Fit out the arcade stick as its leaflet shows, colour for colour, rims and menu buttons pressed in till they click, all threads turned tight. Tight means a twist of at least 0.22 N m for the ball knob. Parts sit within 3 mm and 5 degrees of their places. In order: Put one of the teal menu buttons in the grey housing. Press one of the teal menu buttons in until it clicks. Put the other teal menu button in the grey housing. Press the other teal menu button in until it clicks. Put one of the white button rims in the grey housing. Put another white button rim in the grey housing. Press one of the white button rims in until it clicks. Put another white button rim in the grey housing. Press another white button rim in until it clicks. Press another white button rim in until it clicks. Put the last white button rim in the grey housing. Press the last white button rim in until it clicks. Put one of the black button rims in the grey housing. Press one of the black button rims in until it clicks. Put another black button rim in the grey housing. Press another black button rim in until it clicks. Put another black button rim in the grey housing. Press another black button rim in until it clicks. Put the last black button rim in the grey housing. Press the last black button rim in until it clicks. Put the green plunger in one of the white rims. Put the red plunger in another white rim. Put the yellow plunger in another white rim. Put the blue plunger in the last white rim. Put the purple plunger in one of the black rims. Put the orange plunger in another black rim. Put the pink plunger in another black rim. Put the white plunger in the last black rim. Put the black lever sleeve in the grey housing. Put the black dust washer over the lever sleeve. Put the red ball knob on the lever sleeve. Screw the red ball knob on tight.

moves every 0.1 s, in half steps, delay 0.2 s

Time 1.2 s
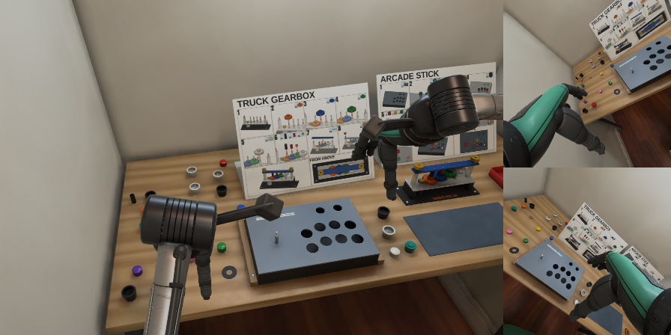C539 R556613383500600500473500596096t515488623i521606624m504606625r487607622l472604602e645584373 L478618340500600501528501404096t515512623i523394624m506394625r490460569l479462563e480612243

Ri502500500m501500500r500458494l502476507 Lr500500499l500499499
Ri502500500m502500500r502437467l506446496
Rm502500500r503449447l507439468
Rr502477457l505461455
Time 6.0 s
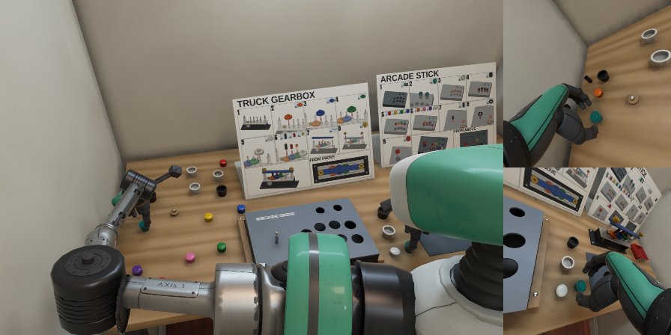C539 R599687405500600500534500594043t515518624i524576625m506576625r490540567l478539560e671616367 L422686427501600500564500423043t515482624i524424625m506424625r490460566l479461559e442616326

hold
L500498500
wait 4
L502498500
hold
hold
hold
L502512500
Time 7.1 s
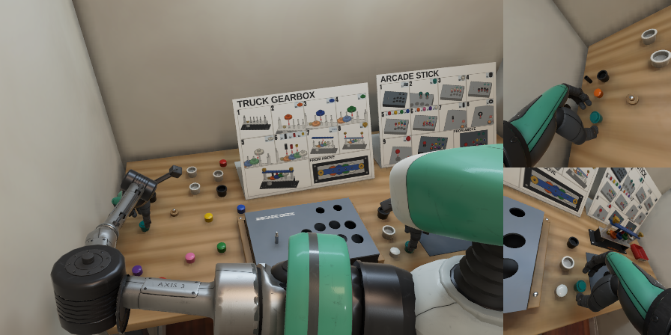C539 R599687405500600500534500594043t515518624i524576625m506576625r490540567l478539560e671616367 L422686428500600500564500423043t515482624i524424625m506424625r490460566l479461559e442616326

L502526500500500502500
L502534500
L502534500
L502526500
L500516500
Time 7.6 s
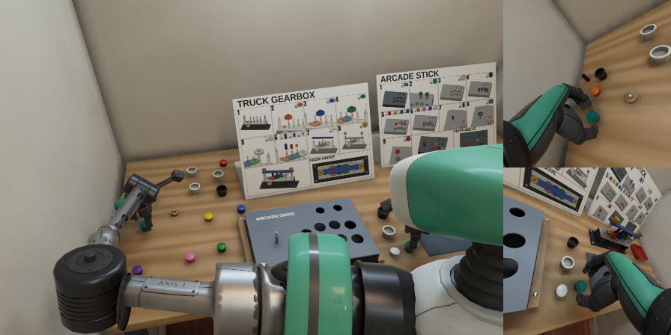C539 R599687405500600500534500594043t515518624i524576625m506576625r490540567l478539560e671616367 L423691428500600500564500423043t515482624i524424625m506424625r490460566l479461559e442617328

L498508498
L500504498
hold
hold
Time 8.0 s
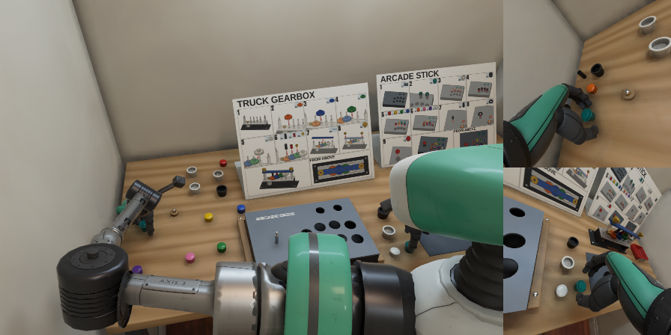C539 R599687405500600500534500594043t515518624i524576625m506576625r490540567l478539560e671616367 L423694428499600500564501423043t515482624i524424625m506424625r490460566l479461559e442617328

R500478500 L498494500t500498500i500502500m500502500
R500452500e501472494 L498488500t500492500i500508500m500508500
R500424500 L498488500t500489500i500511500m500511500
R500406498 Lt500489500i500511500m500511500
